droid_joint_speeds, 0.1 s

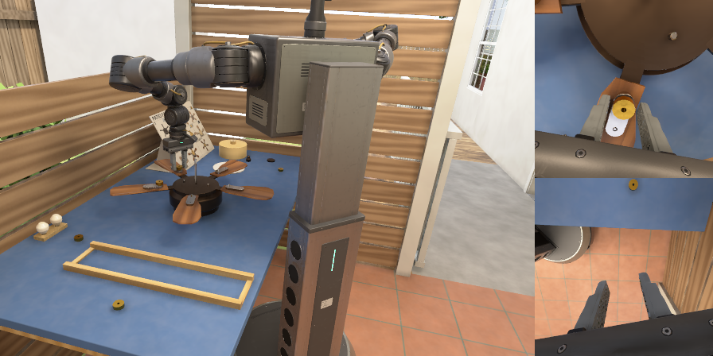R joints 114 52 -120 125 -73 6 97, 426 -350 1067, 0 0 -100, 90 -45 0, 40. L joints 81 42 -109 101 -67 -11 -16, 477 305 888, 0 0 -100, -27 96 0, 37. Torso joints 839. Base. Camera -896 661 1436, 80 -45 -39, -47 -88 6

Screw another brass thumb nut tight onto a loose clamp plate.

[-0.02, 0.00, -0.01, -0.01, 0.01, -0.02, -0.01, 0.64, -0.10, -0.02, 0.14, -0.07, -0.11, -0.02, 2.15, 0.67, 0.009, 0.000, 0.000, 0.00]
